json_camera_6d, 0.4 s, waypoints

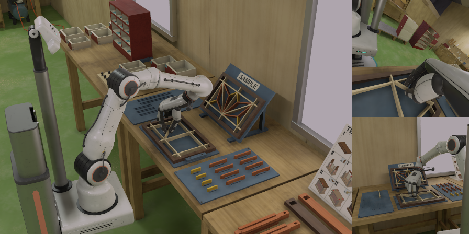R -34 56 2238, -6 83 56, -94 -23 25, 0, tips 21 56 176, 34 76 178, 9 78 178, -15 61 79, -31 59 72. Base. Camera 1233, -2 -86 -51
{"arm": {"position": [-0.034, 0.056, 2.238], "rotation": [-0.338, 0.509, -0.792, -0.940, -0.231, 0.252], "gripper": 0.000, "thumb": [0.021, 0.056, 0.176], "index": [0.034, 0.076, 0.178], "middle": [0.009, 0.078, 0.178], "ring": [-0.015, 0.061, 0.079], "little": [-0.031, 0.059, 0.072]}, "base": [0.000, 0.000, 0.000]}

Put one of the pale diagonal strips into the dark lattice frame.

{"arm": {"position": [-0.033, 0.059, 2.239], "rotation": [-0.338, 0.483, -0.808, -0.939, -0.231, 0.255], "gripper": 0.000, "thumb": [0.024, 0.086, 0.164], "index": [0.030, 0.060, 0.172], "middle": [0.008, 0.063, 0.170], "ring": [-0.015, 0.062, 0.079], "little": [-0.031, 0.059, 0.072]}, "base": [0.000, 0.000, 0.000]}
